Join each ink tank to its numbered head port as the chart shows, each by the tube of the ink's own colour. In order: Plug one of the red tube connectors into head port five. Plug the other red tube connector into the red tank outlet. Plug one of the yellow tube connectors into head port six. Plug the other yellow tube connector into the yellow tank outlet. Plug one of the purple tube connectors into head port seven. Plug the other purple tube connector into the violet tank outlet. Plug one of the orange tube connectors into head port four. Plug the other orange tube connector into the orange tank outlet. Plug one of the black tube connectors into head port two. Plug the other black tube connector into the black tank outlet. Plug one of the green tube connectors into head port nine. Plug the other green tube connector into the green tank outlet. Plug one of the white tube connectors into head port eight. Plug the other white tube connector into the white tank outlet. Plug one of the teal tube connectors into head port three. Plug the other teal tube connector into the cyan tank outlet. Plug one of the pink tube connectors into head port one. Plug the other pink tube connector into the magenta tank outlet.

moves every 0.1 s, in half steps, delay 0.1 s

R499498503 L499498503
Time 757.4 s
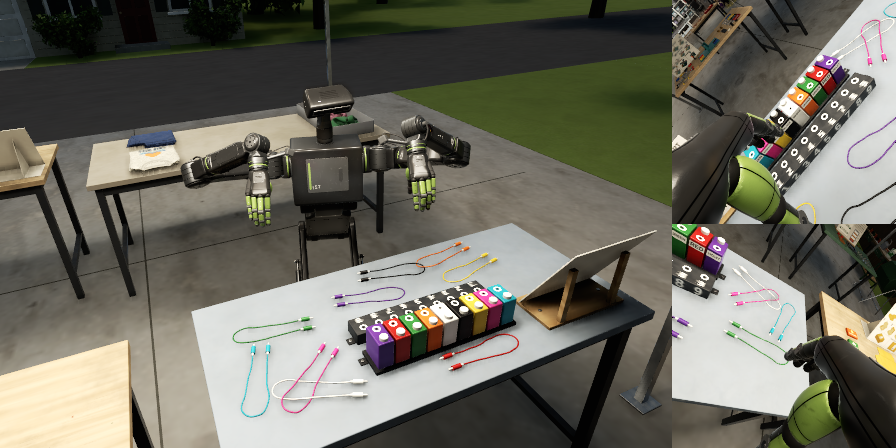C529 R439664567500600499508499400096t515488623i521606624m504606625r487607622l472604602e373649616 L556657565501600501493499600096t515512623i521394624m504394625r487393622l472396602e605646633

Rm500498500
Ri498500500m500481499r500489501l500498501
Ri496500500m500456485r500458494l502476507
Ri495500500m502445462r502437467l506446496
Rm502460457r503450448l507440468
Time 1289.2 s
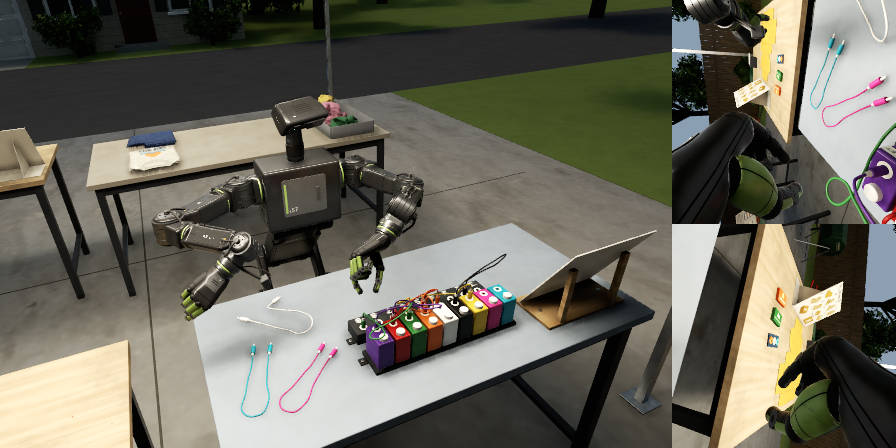C529 R398690480431571516478500402013t515527624i515566625m507543574r490540566l479539560e373658537 L514676477502572431600500504013t515473624i516434625m507456574r490460566l479461559e554655579

hold
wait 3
L501496504
hold
L501496504
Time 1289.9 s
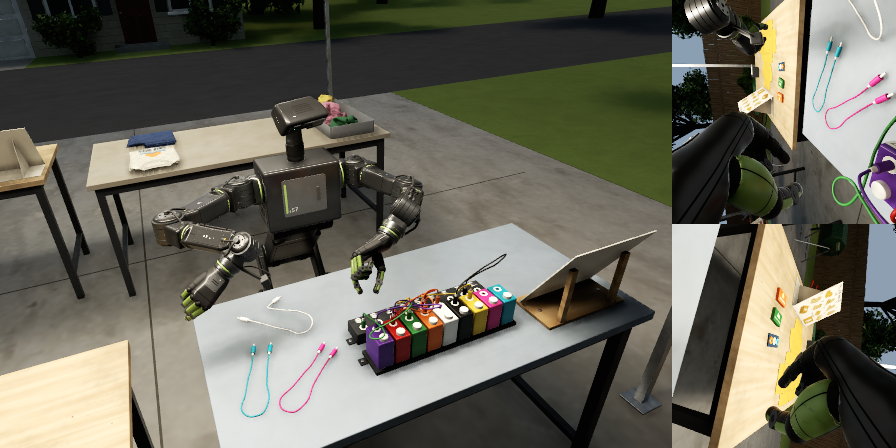C529 R398690480431571516478500402013t515527624i515566625m507543574r490540566l479539560e373658537 L514675476499571429600500499013t515473624i516434626m507456574r490460566l479461559e552656579

hold
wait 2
B500503500
B498510499
B497520497
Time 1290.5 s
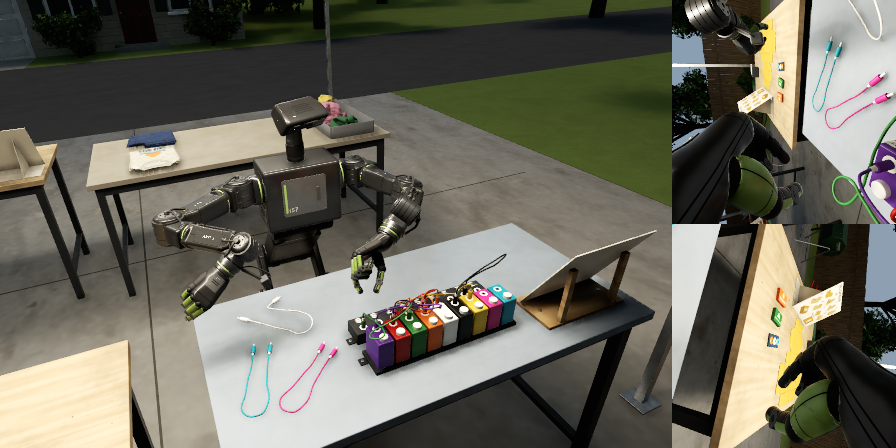C529 R399690480431571516478501402013t515527624i515566625m507543574r490540566l479539560e375658538 L514675476500571430600500499013t515473624i516434626m507456574r490460566l479461559e554656579

L508496510 B496531496
B495540495
B493548494
B492555493
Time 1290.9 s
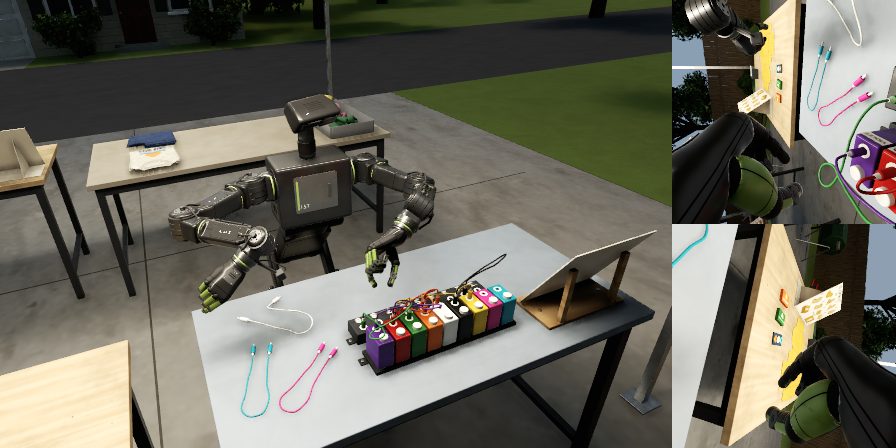C529 R410690488431571517477500403013t515527624i515566625m507543574r490540566l479539560e384658544 L525675483499571429600500498013t515473624i516434626m507456574r490460566l479461559e564656584

B492560492
B492564491
B491566491
B491567492
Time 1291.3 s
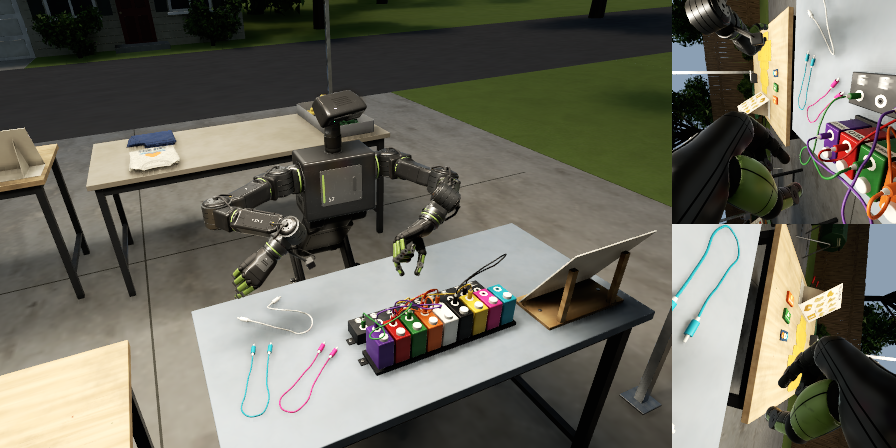C529 R430690503432571518474500403013t515527624i515566625m507543574r490540566l479539560e404658559 L545675495497571430600500495013t515473624i516434626m507456574r490460566l479461559e585656594

B491566492
B491563492
B492558492
B493553493
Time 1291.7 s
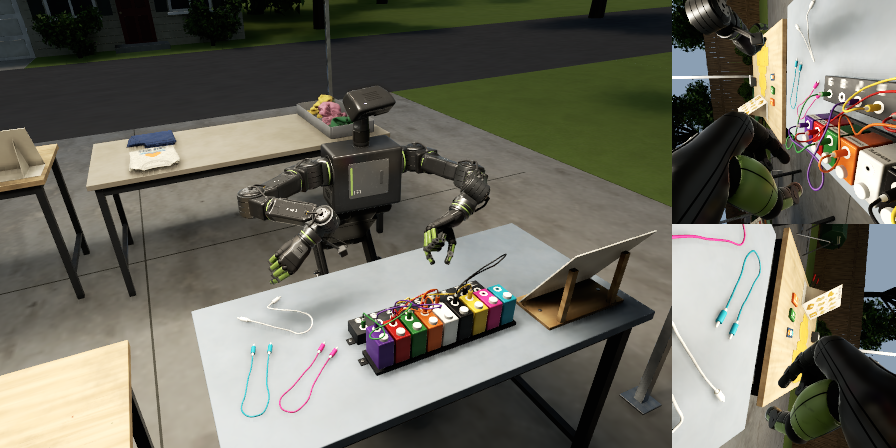C529 R452690517432571520472500404013t515527624i515566625m507543574r490540566l479539560e428658574 L567675507495571430600500493013t515473624i516434626m507456574r490460566l479461559e609656605

B494546494
B495538495
B496528496
B497518498
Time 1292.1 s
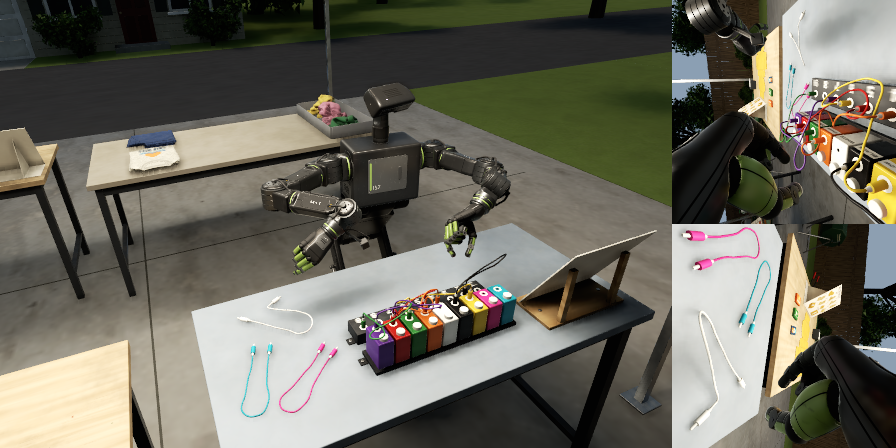C529 R467689527432571521470500405013t515527624i515566625m507543574r490540566l479539560e445658585 L582675514493571430600501491013t515473624i516434626m507456574r490460566l479461559e627656612

B499509499
hold
hold
hold
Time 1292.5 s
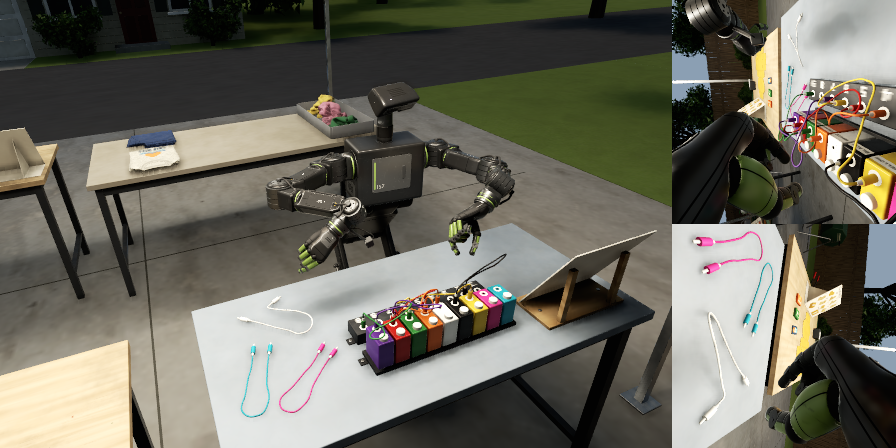C529 R469690528433571522470500405013t515527624i515566625m507543574r490540566l479539560e449658587 L584675515493571430600500491013t515473624i516434626m507456574r490460566l479461559e631656614

hold
hold
R480506499
R454518492498500501500
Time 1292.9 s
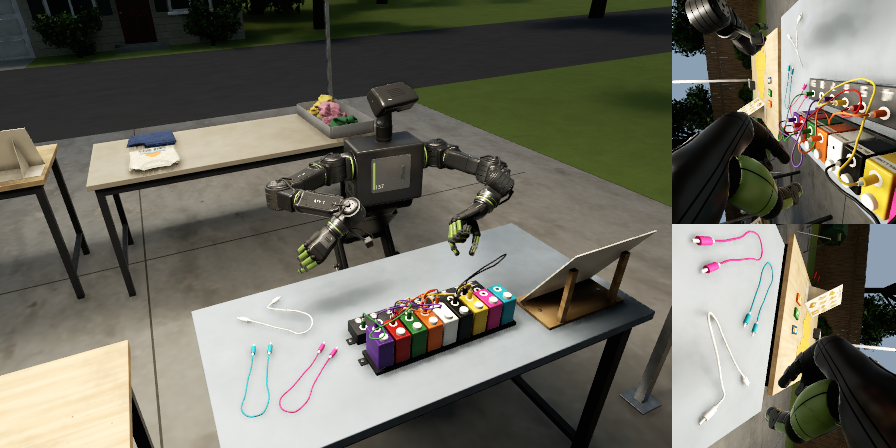C529 R469690528433571521470500405013t515527624i515566625m507543574r490540566l479539560e449658587 L584675515494571430600500491013t515473624i516434625m507456574r490460566l479461559e631656614

R429528488
R420532485
R415532485
R415532485
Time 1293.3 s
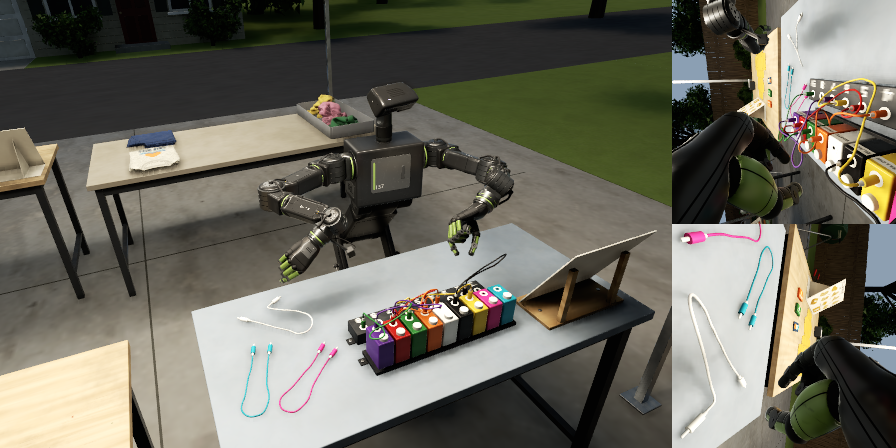C529 R453697525433571521470500405013t515527624i515566625m507543574r490540566l479539560e442661592 L583675515494571430600500491013t515473624i516434625m507456574r490460566l479461559e631656614

R417532484
R417534484e475508520 L501498504
R415534485e479504519
R420536487
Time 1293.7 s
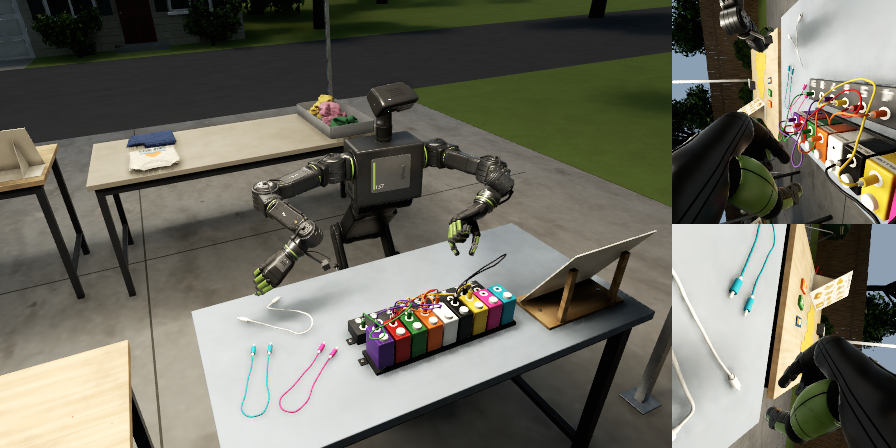C529 R434705520433571522470500405013t515527624i515566625m507543574r490540566l479539560e435664598 L583675515493571430600500491013t515473624i516434626m507456574r490460566l479461559e631656614

R443546491
R466554496
R487552499
R499544503
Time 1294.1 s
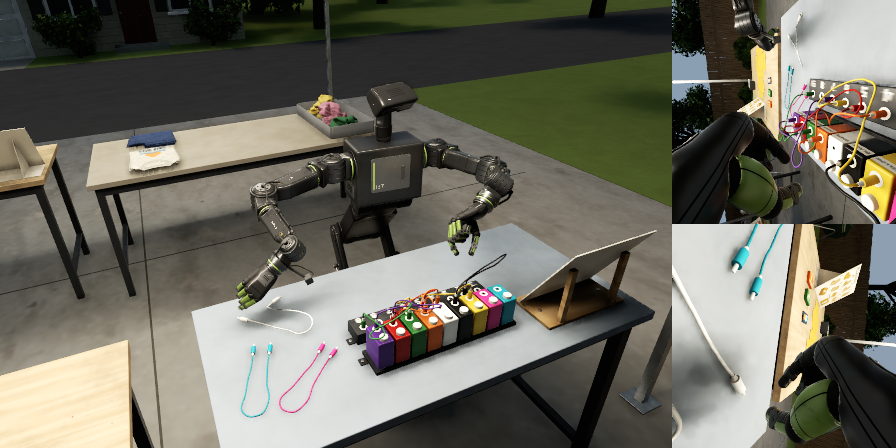C529 R422716518433571521469500405013t515527624i515566625m507543574r490540566l479539560e433667601 L583675515494571430600500491013t515473624i516434626m507456574r490460566l479461559e631656614

R503524503
hold
hold
hold
R500506500503504507500
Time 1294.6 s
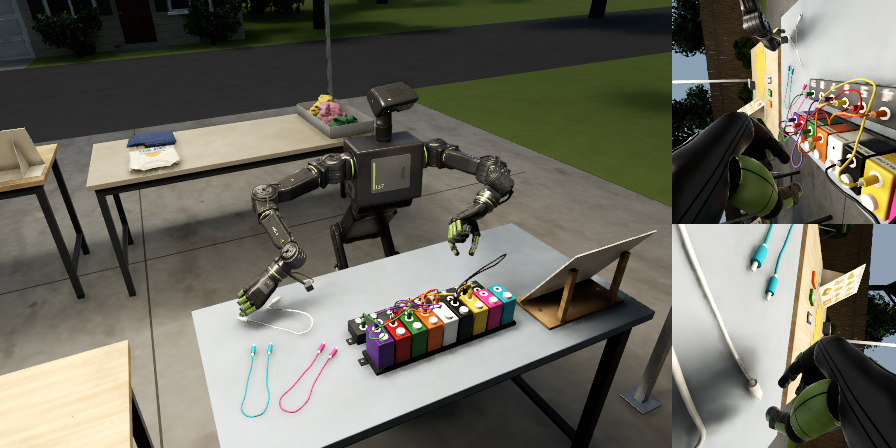C529 R423721518433571521470499405013t515527624i515566625m507543574r490540566l479539560e434669600 L583675515494571430600500491013t515473624i516434625m507456574r490460566l479461559e631656614

R500518496505508513500
R502526495505508513500
R503526497504506509500
R501524502502504506500
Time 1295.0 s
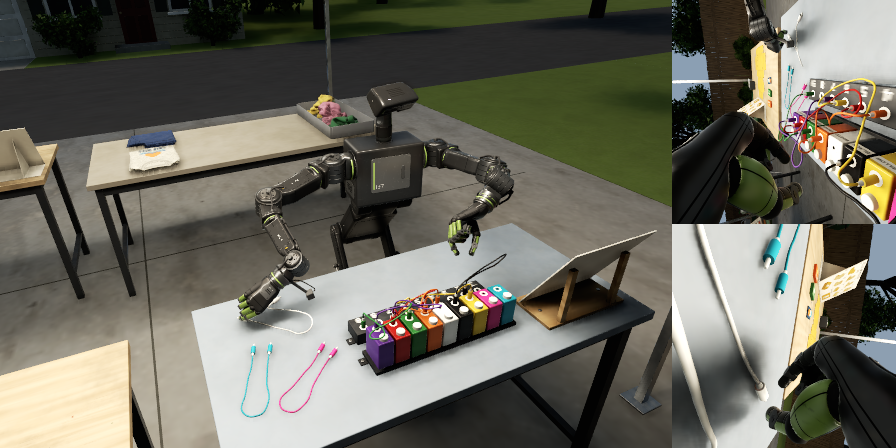C529 R422724517429565526465500406013t515527624i515566625m507543574r490540566l479539560e438671596 L583675515494571430600500491013t515473624i516434625m507456574r490460566l479461559e631656614

R501518504
R501510504
hold
hold
